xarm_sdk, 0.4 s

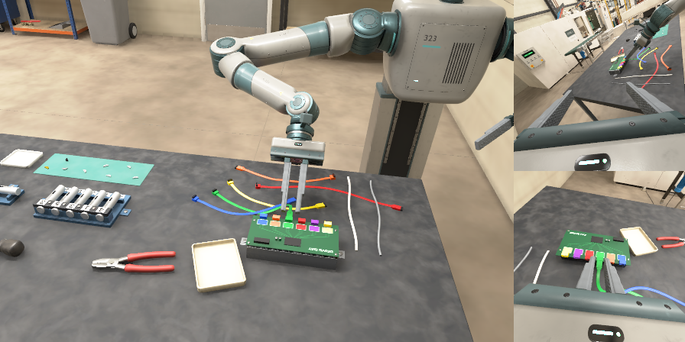R 627 -432 63, 78 -5 -63, -6 -100 0, 22. L 533 47 210, 58 -77 -28, -81 -51 -30, 128. Camera 1369 -454 656, -83 -7 -56, -10 99 3
right.set_servo_cartesian([627.0, -431.7, 63.4, 179.9, -51.2, -3.3])
right.set_gripper_position(145)
left.set_servo_cartesian([533.3, 47.1, 209.8, -132.5, -65.9, -102.9])
left.set_gripper_position(850)

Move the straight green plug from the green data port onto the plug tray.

right.set_servo_cartesian([630.7, -433.4, 57.2, 179.8, -51.2, -3.2])
left.set_servo_cartesian([533.7, 47.0, 209.7, -132.3, -66.0, -103.0])
